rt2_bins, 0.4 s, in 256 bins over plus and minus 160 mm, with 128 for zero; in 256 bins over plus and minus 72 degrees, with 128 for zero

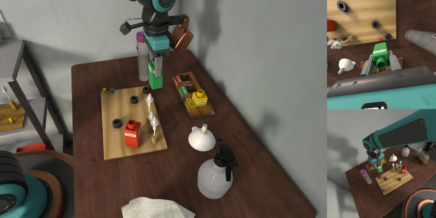R 585 52 126, -1 0 -100, 22 97 0, 38. Camera 291 -460 522, 39 60 -70, 85 -52 2

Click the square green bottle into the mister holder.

0 192 98 126 128 129 123 190
